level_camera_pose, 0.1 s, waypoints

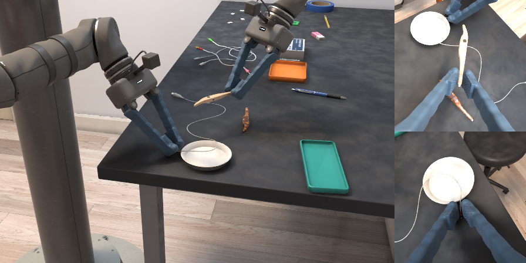R -48 467 793, 56 77 -31, -49 0 -87, 6. L 83 405 921, -51 79 -33, -54 0 84, 6. Camera 487, 0 48 88, 100 0 0
R488617448556577469451500413006 L521601480449579467446500584006

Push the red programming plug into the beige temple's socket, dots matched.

R489617448555577467449500414008 L521601480448579467447500585000
